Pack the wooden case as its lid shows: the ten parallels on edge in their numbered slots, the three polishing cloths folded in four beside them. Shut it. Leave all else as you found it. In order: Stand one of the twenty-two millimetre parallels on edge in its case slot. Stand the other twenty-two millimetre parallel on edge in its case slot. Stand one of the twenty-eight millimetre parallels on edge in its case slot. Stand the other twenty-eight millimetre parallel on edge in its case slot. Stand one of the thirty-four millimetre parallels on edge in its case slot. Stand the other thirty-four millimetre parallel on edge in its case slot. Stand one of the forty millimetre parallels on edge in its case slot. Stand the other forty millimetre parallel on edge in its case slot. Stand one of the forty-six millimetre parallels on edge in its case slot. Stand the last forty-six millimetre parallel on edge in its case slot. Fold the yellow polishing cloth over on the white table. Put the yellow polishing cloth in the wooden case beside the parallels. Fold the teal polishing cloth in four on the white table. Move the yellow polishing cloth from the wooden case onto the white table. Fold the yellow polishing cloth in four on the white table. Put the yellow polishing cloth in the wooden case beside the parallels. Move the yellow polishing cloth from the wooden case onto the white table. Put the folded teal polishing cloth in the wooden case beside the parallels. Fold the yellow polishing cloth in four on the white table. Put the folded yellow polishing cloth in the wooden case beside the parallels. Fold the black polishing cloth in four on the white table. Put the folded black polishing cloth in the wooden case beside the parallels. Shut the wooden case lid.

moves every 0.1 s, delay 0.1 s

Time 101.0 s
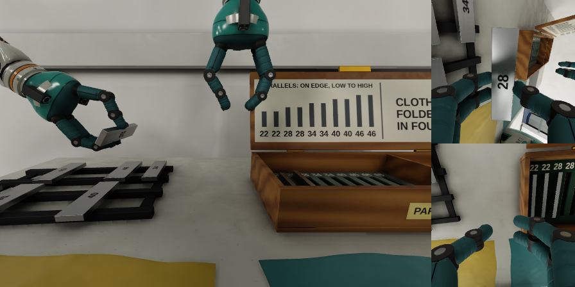C512 R511498331500600500600500500026t500478645i512521646m488521646e575453294 L456512332585553501553415501021t500519644i512480646m488481646e375473265 E500512

R483501500 L533497489500500482500
R487501500 L533496489500500482500e503522500
R491501500 L534496489501501482500
R495500500 L535496489501501483500
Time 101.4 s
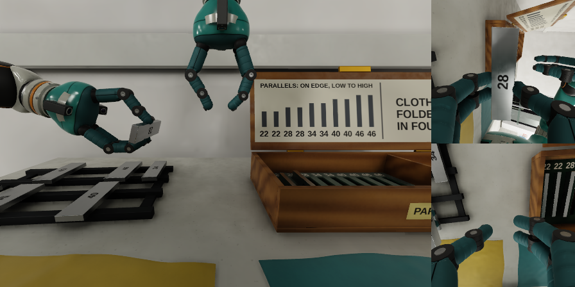C512 R504498331500600500600500500026t500478645i512521646m488521646e568453295 L471510328596529501529404501021t500519644i512480646m488481646e376483264 E500512

L535498489501501484500
L533497491501501486500t500471485i500525489
R500500500 L531498494500500489500
L531499496500500493500
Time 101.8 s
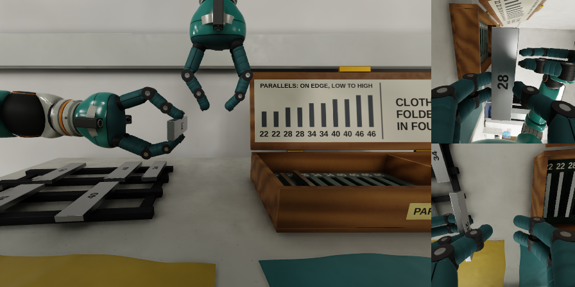C512 R503498332500600500600500500026t500478645i512521646m488521646e567453296 L486508323600506500506400500021t500519644i512480646m488481646e380496266 E500512

L529499498
L524500499
L519500500e509500509
L513500500e506498507
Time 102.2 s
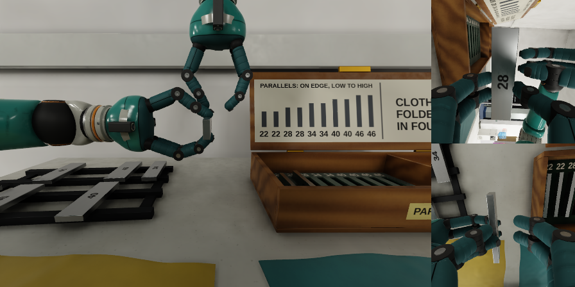C512 R503498332500600500600500500026t500478645i512521646m488521646e566453296 L498507322600502500502400500021t500519644i512480646m488481646e386502269 E500512

L506499500
L502500500
hold
hold
